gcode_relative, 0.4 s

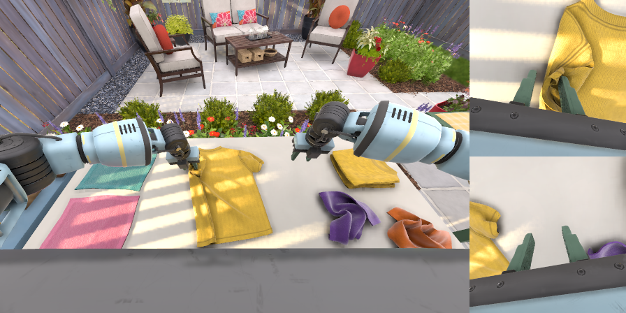R 529 -248 895, 19 0 -98, -7 -100 -1, 45. L 548 189 807, 18 0 -98, 9 -100 1, 37. Base. Head 0 52. Camera 161 0 1363, 62 0 -78, 0 -100 0

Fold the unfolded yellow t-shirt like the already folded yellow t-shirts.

T2 G91 G1 X-2.5 Y1.8 Z33.9 A-0.2 B0.0 C0.0 S38.5
